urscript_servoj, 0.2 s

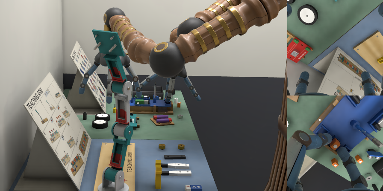R joints -51 69 122 134 -44 -83 -4, 435 -356 68, 14 -2 -99, 3 -100 2, 23, tips 0 -23 180, 142 0 161, 0 20 178, -141 0 162. L joints 19 58 -76 94 55 -104 69, 667 -27 172, 5 2 -100, -100 -5 -5, 195, tips 0 110 179, 110 0 179, 0 -110 179, -110 0 179. Torso joints 474. Base. Camera 506 1751 652, 2 -96 -27, -100 -2 2
servoj([-0.8919, 1.2085, 2.1361, 2.3375, -0.7712, -1.4423, -0.0745]) # right
rq_move(225) # right
set_thumb([0.000, -0.023, 0.180]) # right
set_index([0.142, 0.000, 0.161]) # right
set_middle([0.000, 0.020, 0.178]) # right
set_ring([-0.141, 0.000, 0.162]) # right
servoj([0.3268, 1.0209, -1.3230, 1.6438, 0.9615, -1.8188, 1.2091]) # left
rq_move(0) # left
set_thumb([0.000, 0.110, 0.179]) # left
set_index([0.110, 0.000, 0.179]) # left
set_middle([0.000, -0.110, 0.179]) # left
set_ring([-0.110, 0.000, 0.179]) # left
set_torso([0.474])
set_base([0.000, 0.000, 0.0000])

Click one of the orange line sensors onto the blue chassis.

servoj([-0.8851, 1.2419, 2.0882, 2.3810, -0.8237, -1.4705, -0.0905]) # right
rq_move(224) # right
set_thumb([0.000, -0.022, 0.179]) # right
set_index([0.143, 0.000, 0.160]) # right
set_middle([0.000, 0.021, 0.178]) # right
set_ring([-0.145, 0.000, 0.158]) # right
set_base([0.000, 0.000, 0.0001])
